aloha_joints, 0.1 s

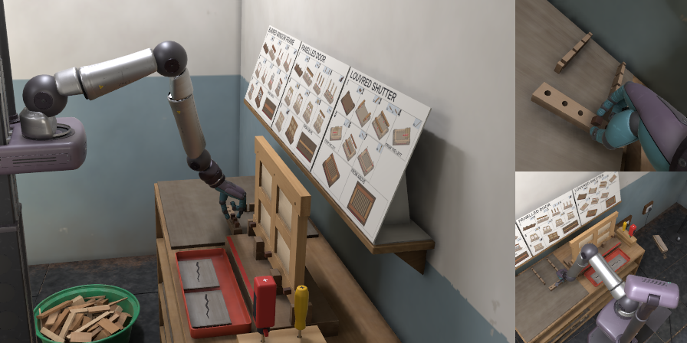R joints 4 74 14 91 30 -26 -33, 608 64 816, 0 0 -100, 100 -6 0, 10, tips 15 29 125, 15 65 126, 6 43 74, -10 40 66, -21 39 60. Torso joints 839. Camera 156 -1708 1653, 27 90 -35, 96 -28 3
[0.069, 1.290, 0.243, 1.584, 0.527, -0.448, -0.582, 0.11, 0.015, 0.029, 0.125, 0.015, 0.065, 0.126, 0.006, 0.043, 0.074, -0.010, 0.040, 0.066, -0.021, 0.039, 0.060, 0.839]

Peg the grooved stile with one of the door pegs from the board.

[0.069, 1.290, 0.244, 1.584, 0.527, -0.448, -0.582, 0.02, 0.015, 0.035, 0.125, 0.015, 0.059, 0.126, 0.006, 0.043, 0.074, -0.010, 0.040, 0.067, -0.021, 0.039, 0.060, 0.839]
